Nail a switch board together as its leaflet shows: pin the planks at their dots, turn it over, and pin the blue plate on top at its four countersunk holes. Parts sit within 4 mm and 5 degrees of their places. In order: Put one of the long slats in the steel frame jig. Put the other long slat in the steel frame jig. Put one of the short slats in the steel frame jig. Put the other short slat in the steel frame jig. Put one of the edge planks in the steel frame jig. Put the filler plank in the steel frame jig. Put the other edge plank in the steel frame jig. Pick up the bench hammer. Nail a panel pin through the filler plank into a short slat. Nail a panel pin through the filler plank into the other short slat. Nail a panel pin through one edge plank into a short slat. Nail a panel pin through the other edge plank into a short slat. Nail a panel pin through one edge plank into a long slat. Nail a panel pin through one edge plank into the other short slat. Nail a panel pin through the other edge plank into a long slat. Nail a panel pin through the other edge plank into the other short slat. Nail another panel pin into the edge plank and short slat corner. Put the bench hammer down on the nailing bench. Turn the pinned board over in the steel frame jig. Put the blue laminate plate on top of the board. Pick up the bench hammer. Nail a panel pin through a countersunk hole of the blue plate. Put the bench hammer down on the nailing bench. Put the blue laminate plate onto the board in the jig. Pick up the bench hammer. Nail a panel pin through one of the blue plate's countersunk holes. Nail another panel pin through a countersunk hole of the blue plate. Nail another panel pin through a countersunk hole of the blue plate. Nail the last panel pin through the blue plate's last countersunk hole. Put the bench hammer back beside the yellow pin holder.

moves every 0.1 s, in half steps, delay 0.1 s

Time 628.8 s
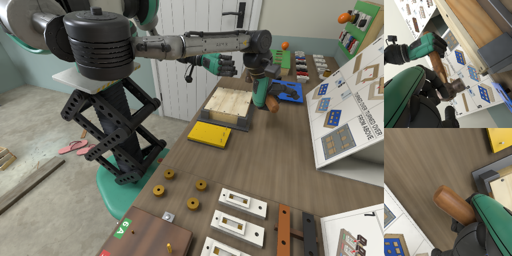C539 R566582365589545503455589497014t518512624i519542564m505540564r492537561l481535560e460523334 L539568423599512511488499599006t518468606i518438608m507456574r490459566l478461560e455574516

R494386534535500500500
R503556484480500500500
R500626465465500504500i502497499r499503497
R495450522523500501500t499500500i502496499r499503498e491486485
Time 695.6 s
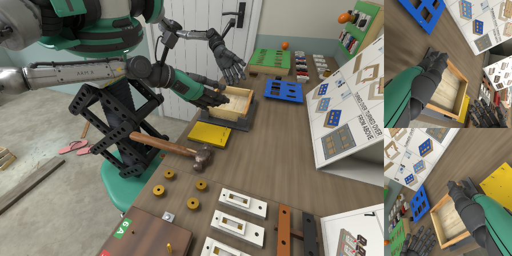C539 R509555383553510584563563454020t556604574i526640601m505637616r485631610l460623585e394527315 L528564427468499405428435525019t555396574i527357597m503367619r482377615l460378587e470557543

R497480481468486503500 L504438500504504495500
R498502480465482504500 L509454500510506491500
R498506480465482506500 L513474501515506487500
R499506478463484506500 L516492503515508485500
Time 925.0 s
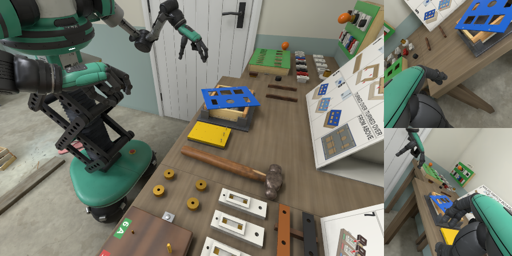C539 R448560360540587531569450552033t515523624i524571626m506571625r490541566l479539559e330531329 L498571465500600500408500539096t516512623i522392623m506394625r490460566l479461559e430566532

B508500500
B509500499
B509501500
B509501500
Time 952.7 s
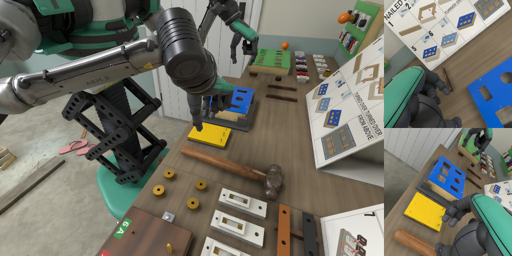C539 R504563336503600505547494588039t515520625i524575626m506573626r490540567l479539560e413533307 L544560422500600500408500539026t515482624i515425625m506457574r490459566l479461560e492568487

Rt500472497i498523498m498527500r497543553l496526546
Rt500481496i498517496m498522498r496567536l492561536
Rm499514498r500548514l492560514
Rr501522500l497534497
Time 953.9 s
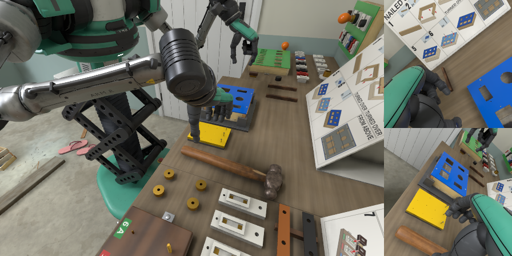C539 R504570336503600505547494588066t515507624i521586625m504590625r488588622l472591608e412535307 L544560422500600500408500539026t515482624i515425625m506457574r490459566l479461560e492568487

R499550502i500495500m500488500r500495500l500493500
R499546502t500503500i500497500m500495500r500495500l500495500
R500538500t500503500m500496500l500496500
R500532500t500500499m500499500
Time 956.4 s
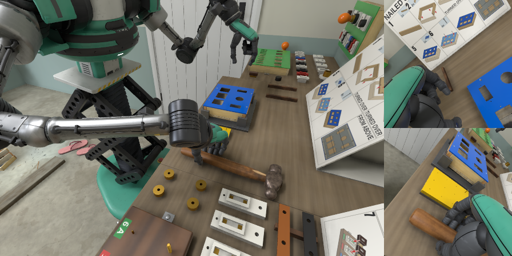C539 R504593336504600505547494588028t515525625i521569625m504568626r488566622l472567609e411542310 L544560422500600500408500539026t515482624i515425625m506457574r490459566l479461560e492568487

Rt501513497i500494499m500497499r500497499
Ri500495499
Rt501513497i500494499m500495499l501498500
hold
Rl500498500
hold
Rl500499500
R497500503
R479498508
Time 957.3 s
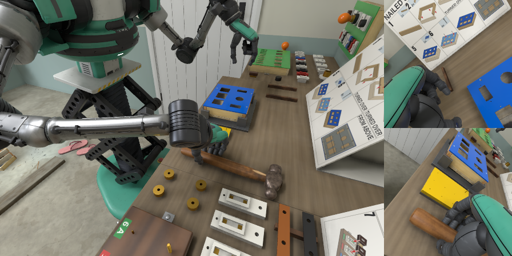C539 R504593336504600505547494588024t515527624i521567625m504567625r488566622l472565609e411542310 L544560422500600500408500539026t515482624i515425625m506457574r490459566l479461560e492568487

R458496517499498502500
R434496526499496502500
R423496532500494500500
R415498535
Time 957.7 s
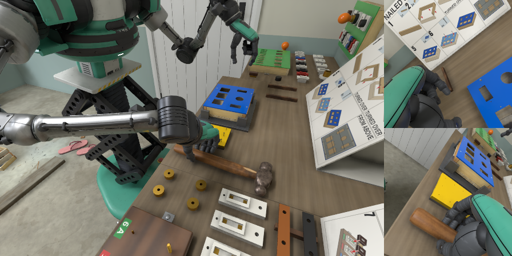C539 R497593339503600504546495589024t515527624i521567625m504567625r488566622l473564609e405540308 L544561422500600500408500539026t515482624i515425625m506457574r490459566l479461560e492568487

R417498536502496501500
R417498536502496501500
R417500536502494501500
R419500535
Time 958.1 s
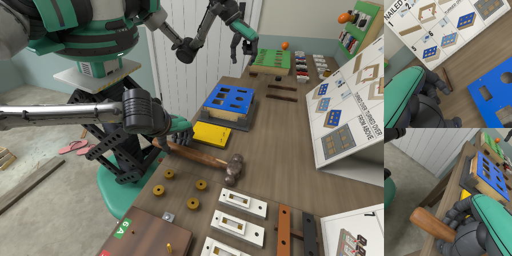C539 R480593346503600504543495590024t515527624i521567625m504567625r488566622l473564609e391532306 L544560422500600500408500539026t515482624i515425625m506457574r490459566l479461560e492568487

R425500533501496503500
R439502526
R456504520500496500500
R476502509
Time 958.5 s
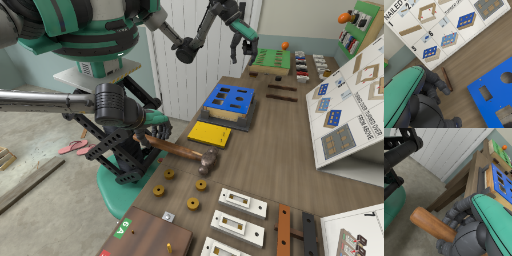C539 R465593352502600504541495591024t516527624i521567625m504567625r488566622l473564609e381521306 L544560422500600500408500539026t515482624i515425625m506457574r490459566l479461560e492568487

R491500505
Ri499493498
hold
hold
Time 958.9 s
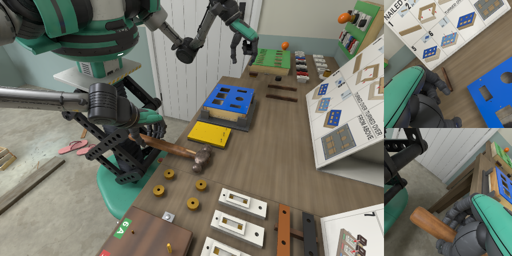C539 R463594354503600504540495592024t516527624i521567625m504567625r488565622l473564609e379519306 L544560422500600500408500539026t515482624i515425625m506457574r490459566l479461560e492568487

Rt500507498i500497499m500498499r500499500
Rt501500500i501500500m500501500r500501500
Rt500499500i501501500l500501500
Rt500499500i500502500m500502500r500502500l500502500
Rt500498500i500503500m500502500r500503500l500503500
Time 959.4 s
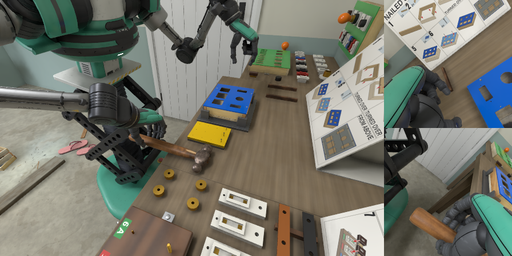C539 R463594354503600505540495592026t516526624i521568625m504568625r488566622l473564609e379519306 L544560422500600500408500539026t515482624i515425625m506457574r490459566l479461560e492568487

Rt500497500i500503500m500503500r500503500l500504500
Rt500491500i500508500m500508500r500510500l500512500
Rt500489500i500510500m500511500r500512500l500513500
Rt499491500l501511500
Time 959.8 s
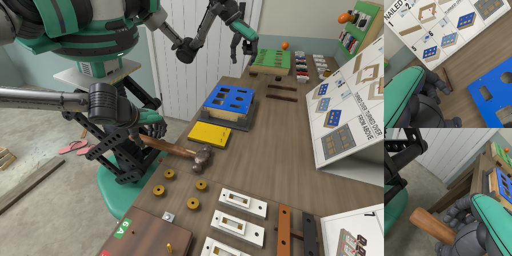C539 R463594354503600505540495592038t516520624i521574625m504574625r488574622l472574609e379519306 L544560422500600500408500539026t515482624i515425625m506457574r490459566l479461560e492568487

Rl500507500
hold
Rt500499500
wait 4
R499508502505502498500
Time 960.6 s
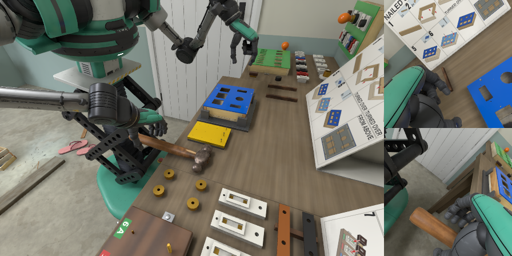C539 R463594354503600504540495592052t515513624i521580625m504581625r488580622l472583609e379519306 L544560422500600500408500539026t515482624i515425625m506457574r490459566l479461560e492568487

R499522502516506494500
R500536504524508491500
R502542510530508487500
R506544516532506486500
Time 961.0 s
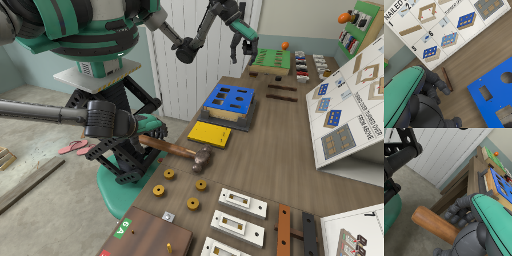C539 R463598355508598516542482589052t515513624i521580625m504581625r488580622l472583609e379519307 L544560422500600500408500539026t515482624i515425625m506457574r490459566l479461560e492568487

R507542518531504485500
R509538519529500484500
R509530519523500486500
R507520514517500492500
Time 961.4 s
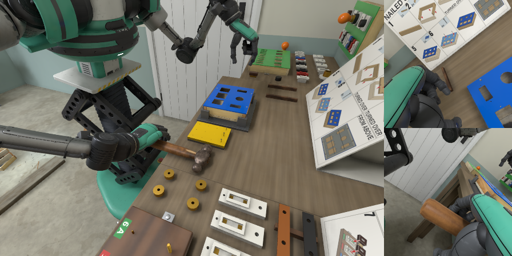C539 R465606359518591536541459582052t515513624i521580625m504581625r488580622l472583609e380527307 L544560422500600500408500539026t515482624i515425625m506457574r490459566l479461560e492568487

R503508508
R501502503501500498500
hold
hold
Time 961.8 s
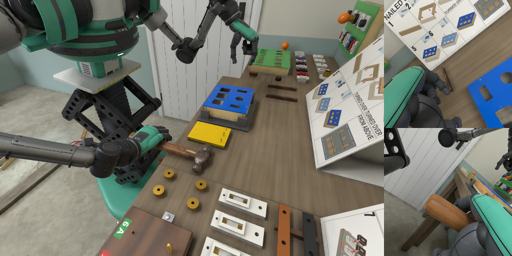C539 R466608361521589541540454580052t515513624i521580625m504581625r488580622l472583609e381531308 L544560422500600500408500539026t515482624i515425625m506457574r490459566l479461560e492568487

Rt500491500i500492500m500493500r500493500l500495500
Rt501486501i501493501m499493502r498492502l499486501
Rt501485501i501485497m500485496r499485497l499486501
Rt500487500i501485497m501485495r500485496l500486500
Rt499488498i501485496m501485495r501485495l502487498
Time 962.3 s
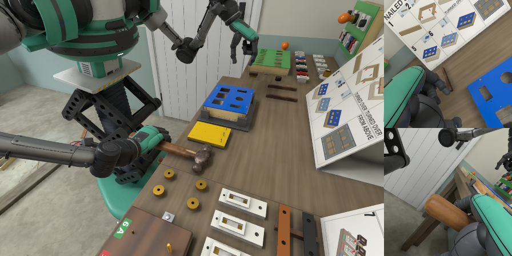C539 R466608361521589540540455580056t516500625i522571625m503572626r486571622l471571610e381531308 L544560422500600500408500539026t515482624i515425625m506457574r490459566l479461560e492568487

Ri500486495m501487494r501486494l503487497
Ri499486494m501487493r502487493l504488496
Rt500498499i498487493m500487492r502488493l504488496
Ri498488492m500488491r502488492l504489495
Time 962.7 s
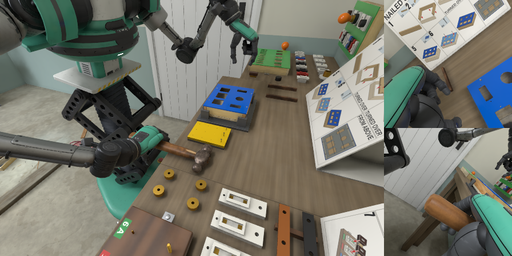C539 R466608361521589540540455580048t515489623i522551618m505553617r488552614l474555607e381531308 L544560422500600500408500539026t515482624i515425625m506457574r490459566l479461560e492568487

Ri498488492m500489491r501489491l504489494
Ri499489491m501490490r502490491l504490493
Ri499492492m500491489r501491490l504491493
Ri499495494m500492489r501491490l504491492
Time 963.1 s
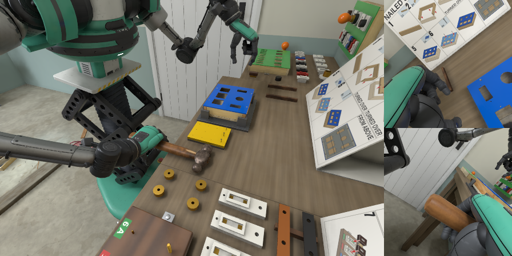C539 R466608361521589540540455580033t515488623i520536608m505538606r490537603l479541600e381531308 L544560422500600500408500539026t515482624i515425625m506457574r490459566l479461560e492568487

Ri500499496m500496492r501494491l503497495
Ri500499495m500494489r501493489l504493492
Rm500496490r501494489l504495492
Ri500498495m500497491r500495490l504495492
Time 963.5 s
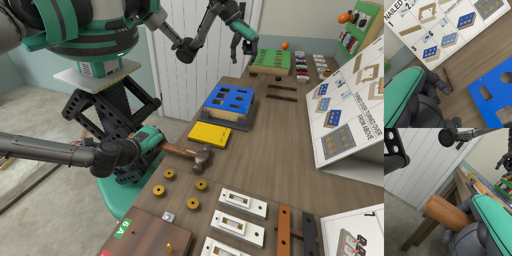C539 R466608361521589540540455580028t515488623i519531601m505530593r492528591l481532592e381531308 L544560422500600500408500539026t515482624i515425625m506457574r490459566l479461560e492568487

Ri500499495m500500494r500498493l503497493
Rt501502501i500499495m500501495r500500494l504497493
Rt501505502i500500496m500501496r500501495l504498493
Rt504506502i500500496m500502496r500501496l503499494
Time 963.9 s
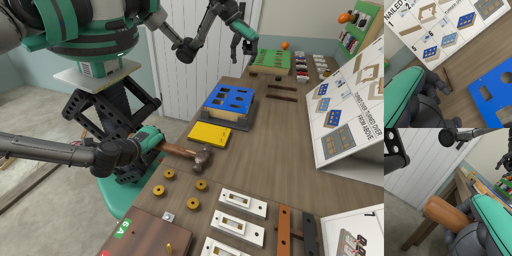C539 R466608361521589540540455580025t515488623i519530594m505528582r492523580l482526582e381531308 L544560422500600500408500539026t515482624i515425625m506457574r490459566l479461560e492568487

Rt504504501i500500496m500502496r499502496
Rt503500499i500500495m500502496r499502496
Rt503495498i500500495m500502496r499502496
hold
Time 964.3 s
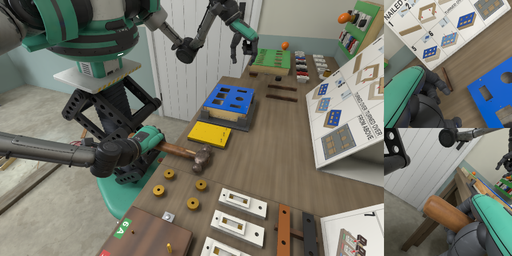C539 R466608361521589540540455580022t519493624i519530589m505530577r492525574l483525577e381531308 L544560422500600500408500539026t515482624i515425625m506457574r490459566l479461560e492568487

hold
Rt498495498i500501496m500502496r499502496l502502498
Rt496497499
Rt496504501i500501496m500502496r499502496
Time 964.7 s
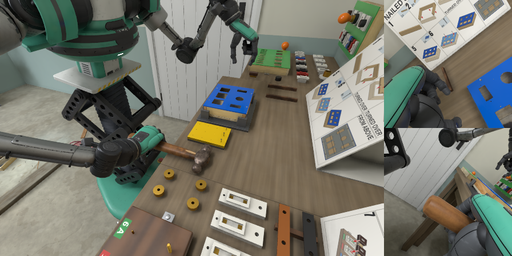C539 R466608361521589540540455580028t521487622i519530584m505532574r492527571l483525576e381531308 L544560422500600500408500539026t515482624i515425625m506457574r490459566l479461560e492568487

Rt498507502i500501496m501503496r500502496l502502499
Rt501509503i500501496r500502496
Rt504510503i500502496m501503497r500502496
Rt506511502i500502496m500503497r499502496
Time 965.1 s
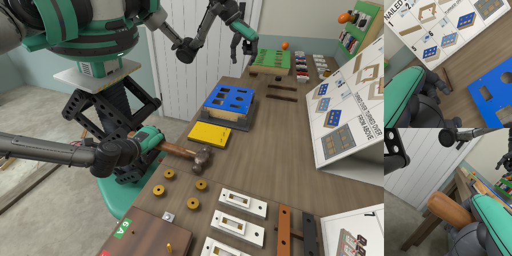C539 R466608361521589540540455580026t517492624i519531578m506535569r492530567l482527574e381531308 L544560422500600500408500539026t515482624i515425625m506457574r490459566l479461560e492568487

Rt507505501i500502496m499503497r499503496
Rt505498499i500502496m499503497
Rt501488497i500502496m499503497r499503496
hold
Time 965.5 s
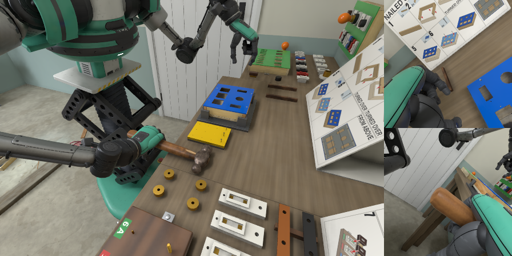C539 R466608361521589540540455580022t525499626i519534573m505538566r491533564l483528574e381531308 L544560422500600500408500539026t515482624i515425625m506457574r490459566l479461560e492568487

Rt495488497i501502497m500502498r500503497
Rt496494499i501502497m501503498r500503496
Rt491517502i501503497m501503497l501500495
Rt492531504i500503497m501503497r499502495
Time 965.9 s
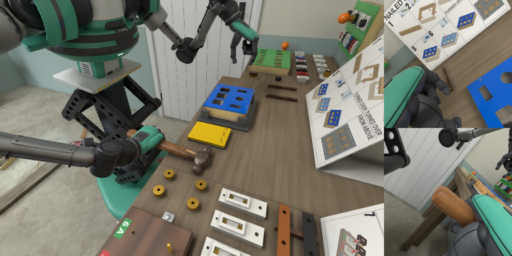C539 R466608361521589540540455580038t521485622i520537569m505540565r491535562l483528574e381531308 L544560422500600500408500539026t515482624i515425625m506457574r490459566l479461560e492568487

Rt493535504i500503497
Rt498533500i500503497m500502496r499502495
Rt504536494l502500499
Rt506538489m499501497
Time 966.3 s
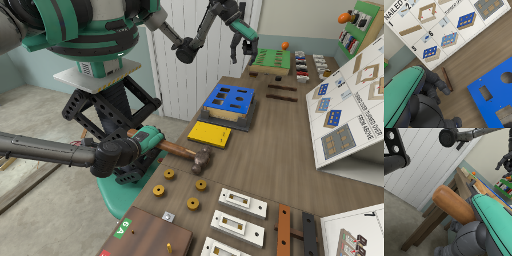C539 R466608361521589540539455580005t512521627i520540565m506541564r490535561l482528570e381531308 L544560422500600500408500539026t515482624i515425625m506457574r490459566l479461560e492568487

Rt507535485i500502499m498500498
Rt507532480i501502498r499503496
Rt506529477i501502497m498499499
Rt504525474m500499499
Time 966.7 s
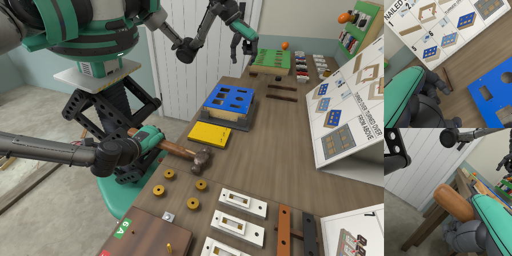C539 R466608361521589540539455580000t518556615i521542564m505541564r490535561l483528570e381531308 L544560422500600500408500539026t515482624i515425625m506457574r490459566l479461560e492568487

Rt505522474i500500497m501499499
hold
Rt502518480i499498500m501500500r500503497
R498494499t500518482i498497500m501501500
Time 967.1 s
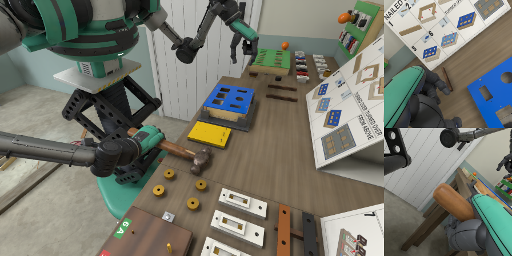C539 R466608361521589540538455581000t520566602i521543563m505540564r490536561l483528571e381531308 L544560422500600500408500539026t515482624i515425625m506457574r490459566l479461560e492568487

R497470501t500518483i498496500r500503496
R499442502i497495498m502502500r499502495
R501410503t503518482r498501494
R505390504499500497500i498495498m501503499r497501493l501500498
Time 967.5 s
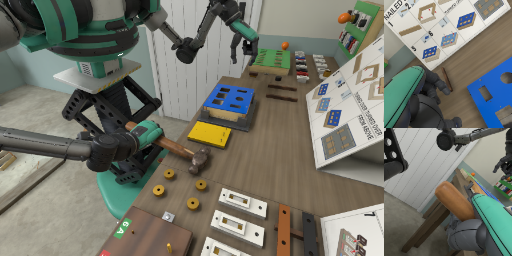C539 R466601361520589541540455579000t517565602i520542563m506540564r491535563l483528570e380528307 L544561422500600500408500539026t515482624i515425625m506457574r490459566l479461560e492568487

R517386501491492492500
R531402498481484488500i501500500m498500499r500503496
R546436494474478484500t504519479i501499500m497500499l501500498
R553468493470476483500t504518478m497499498l501501497e539546495
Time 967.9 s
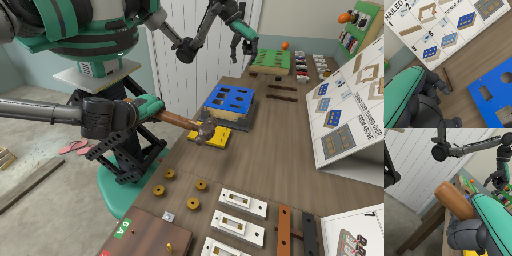C539 R470581361520591536533459585000t517565601i521543563m506540565r491535563l483528569e378518307 L544560422500600500408500539026t515482624i515425625m506457574r490459566l479461560e492568487

R557484490469474482500t504518477i500497499m497500497r500502494e550556496
R555486489468474484500i498496499m499501496r499501492e556548496
R554486491468474484500t505517477i497495498m501501495r498500492l501500498e559544500
R553488493469474482500e563534501
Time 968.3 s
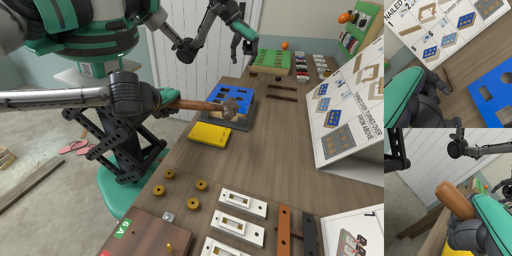C539 R481578358522595522514475596000t517566599i521542563m503540565r491535563l482529567e388529306 L544561422500600500408500539026t515482624i515425625m506457574r490459566l479461560e492568487

R553486493469474482500
R552488490469474482500
R552486490469474482500
R552488490469474482500
